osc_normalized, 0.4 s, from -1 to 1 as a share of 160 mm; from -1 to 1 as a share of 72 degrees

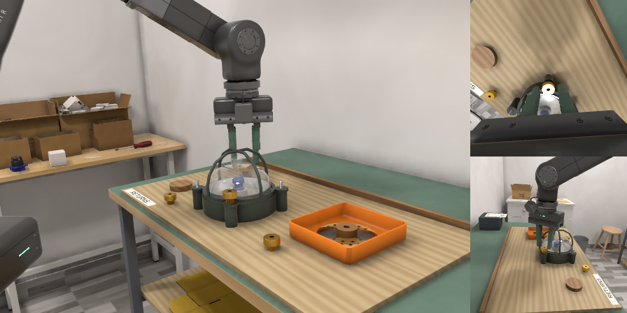R 560 222 87, 0 0 -100, 99 10 0, 31. Camera 616 -608 298, -9 97 -24, 100 8 -5

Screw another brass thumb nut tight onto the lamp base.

[-0.004, -0.003, -0.034, 0.000, -0.004, 0.274, 0.99]
